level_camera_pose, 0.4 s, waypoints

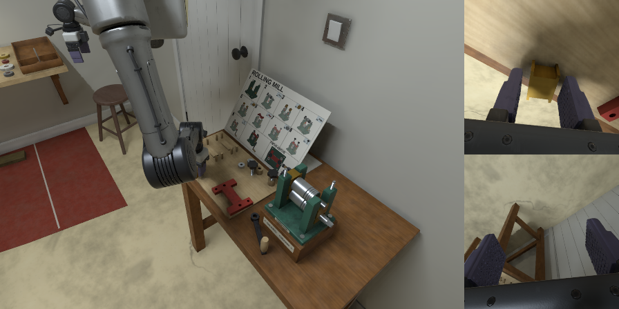R -644 479 1161, 0 100 0, -11 0 99, 94. L -135 738 731, 0 100 0, 89 0 -46, 43. Base. Camera 767, 0 67 74, 100 0 0
R339620540500600500489500599094 L466685433500600500589500454043 B500500500

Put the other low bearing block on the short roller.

L466685433500600500589500454000
